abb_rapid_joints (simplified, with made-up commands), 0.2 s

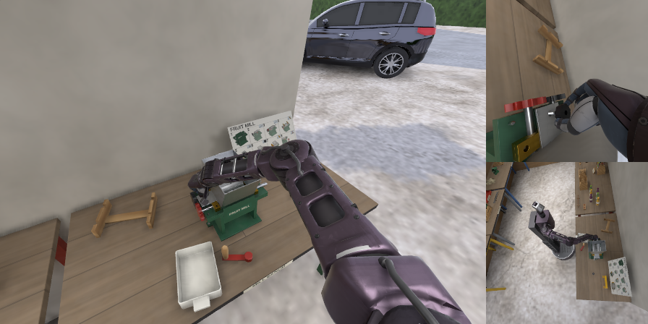R joints 85 29 -120 66 65 -24 20, 657 -162 209, 19 -25 -95, 80 59 0, 14, tips 13 21 104, 13 58 105, 5 38 52, -8 36 47, -18 35 42. Torso joints 840. Base. Head -29 38. Camera 127 -44 773, 68 -38 -62, -49 -87 0
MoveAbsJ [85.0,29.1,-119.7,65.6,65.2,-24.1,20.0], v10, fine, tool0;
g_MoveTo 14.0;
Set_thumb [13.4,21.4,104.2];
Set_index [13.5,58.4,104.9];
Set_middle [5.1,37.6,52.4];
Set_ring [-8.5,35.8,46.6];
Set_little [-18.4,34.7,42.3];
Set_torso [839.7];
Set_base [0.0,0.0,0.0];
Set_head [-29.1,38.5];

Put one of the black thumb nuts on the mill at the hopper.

MoveAbsJ [84.1,28.9,-119.5,65.2,64.0,-23.7,20.8], v40, fine, tool0;
g_MoveTo 0.4;
Set_thumb [14.1,33.3,101.2];
Set_index [14.7,46.5,101.9];
Set_middle [5.1,37.6,52.3];
Set_ring [-8.6,35.5,46.8];
Set_little [-18.1,34.7,42.3];
